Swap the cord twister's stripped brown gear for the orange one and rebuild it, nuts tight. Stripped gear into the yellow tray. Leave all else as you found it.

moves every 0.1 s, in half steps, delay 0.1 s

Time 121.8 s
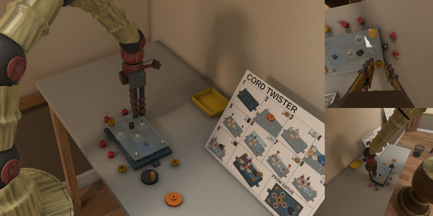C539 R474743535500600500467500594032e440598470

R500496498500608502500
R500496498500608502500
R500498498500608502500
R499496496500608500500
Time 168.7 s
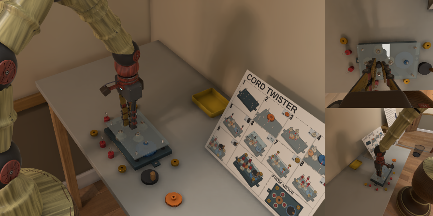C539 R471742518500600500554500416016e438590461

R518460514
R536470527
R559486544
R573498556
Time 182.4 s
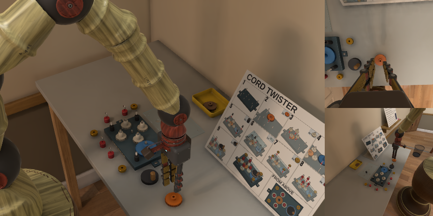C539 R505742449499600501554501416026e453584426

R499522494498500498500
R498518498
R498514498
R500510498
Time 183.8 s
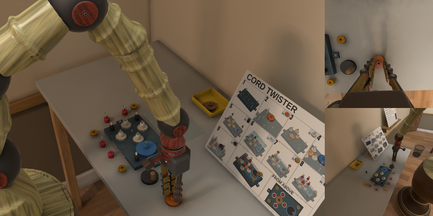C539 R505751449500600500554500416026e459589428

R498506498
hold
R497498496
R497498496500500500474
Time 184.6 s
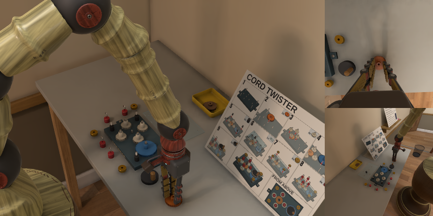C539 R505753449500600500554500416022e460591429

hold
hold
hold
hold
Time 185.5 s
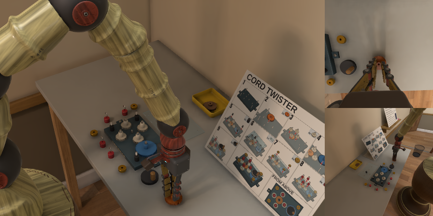C539 R504750449500600500554500416014e459589428

R494446513
R486456526
R473470550
R464480574
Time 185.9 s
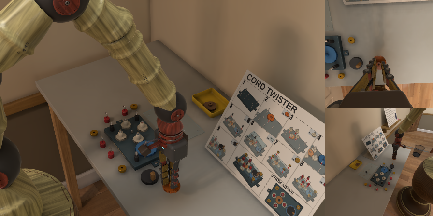C539 R503740453501600500554500416014e451583427

R456488587
R452488592
R451490594
R451490594
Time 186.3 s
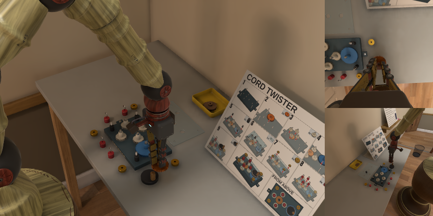C539 R494738472501600499554498416014e446582434

R453490594
R453488594
R450490592
R452490592
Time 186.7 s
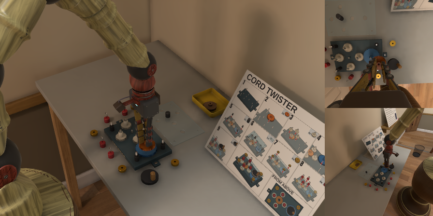C539 R483736492501600499554498416014e441583444

R452490592
R456492587
R464496572
R471504553
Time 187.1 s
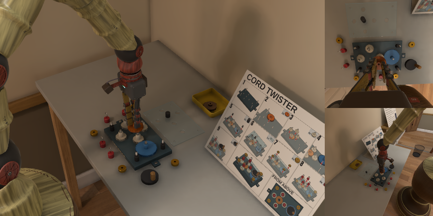C539 R474735511501600499554498416014e436585453

R484512531
R494520513502500502500
R498520502
R500518498
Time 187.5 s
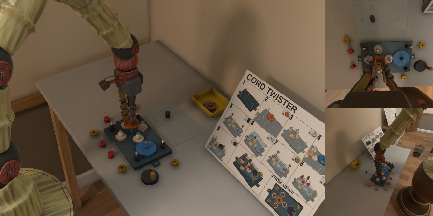C539 R471739518500600499554499416014e436588459

R500514498502500500500
R497512496
R498506498
R500502498
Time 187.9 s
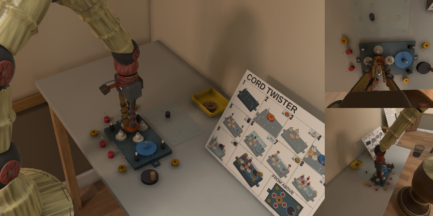C539 R471742518500600500554500416014e437590460

R500500498
hold
hold
hold
R499500496
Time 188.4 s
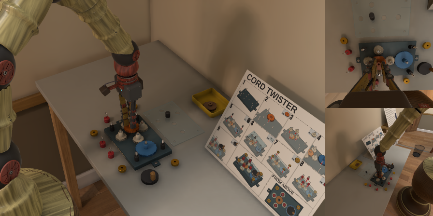C539 R471743518500600500554500416014e437591461

R499504496
R499504496
R497504496
R497506496
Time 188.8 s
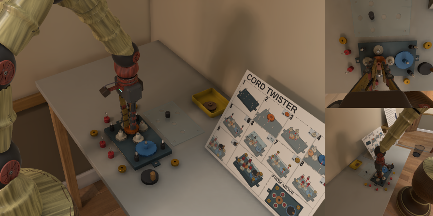C539 R471744518500600500554500416014e438591461

R500506498
R500502498
hold
hold
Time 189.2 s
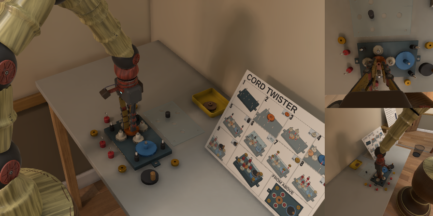C539 R471746518500600500554500416014e438592462

R500496498
hold
R500500498
R500504498
R500508498
R499510496
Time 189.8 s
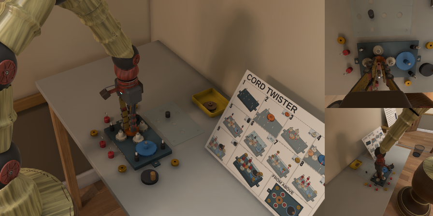C539 R471747518500600500554500416014e438593463

R497508496
R497506496
hold
hold
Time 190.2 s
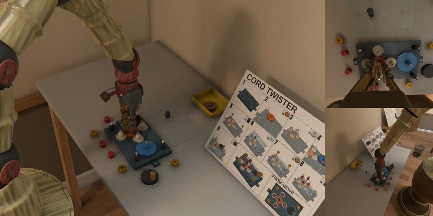C539 R471749518500600500554500416014e439594464

R500498498500500500512
hold
hold
hold
hold
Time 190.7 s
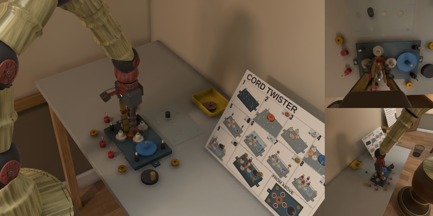C539 R471749518500600500554500416019e439594464

hold
hold
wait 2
R499486496
R499474496
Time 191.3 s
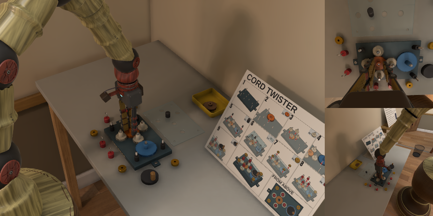C539 R471749518500600500554500416026e439594464

R502460498
R506454503500500500504
R523458519
R541470531
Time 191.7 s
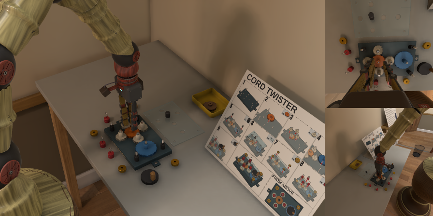C539 R471742518500600500554500416026e437591460

R559486546
R575494558
R580498564
R580498564
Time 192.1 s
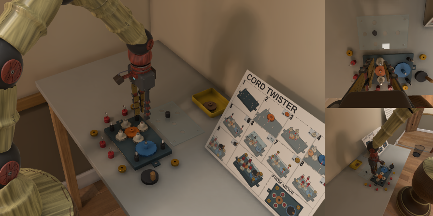C539 R483739528500600499554500416030e443595465

R570498555
R559502544
R541508531
R523518517
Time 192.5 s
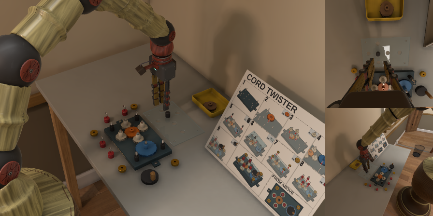C539 R499740540499600499554500416030e452604472

R509522505
R502522500
R500518498
R497514496
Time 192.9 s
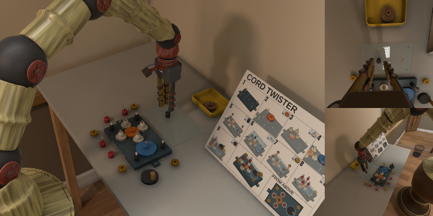C539 R502745543500600500554500416030e454609475

R497508496
hold
R500496498
hold
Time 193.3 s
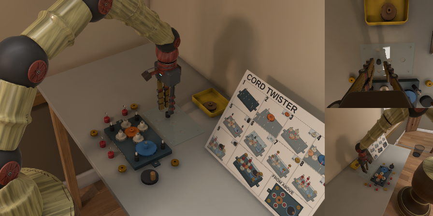C539 R502747543500600500554500416030e455610476

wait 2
R500502498
R500510498500502500500
R500520498
R500524498
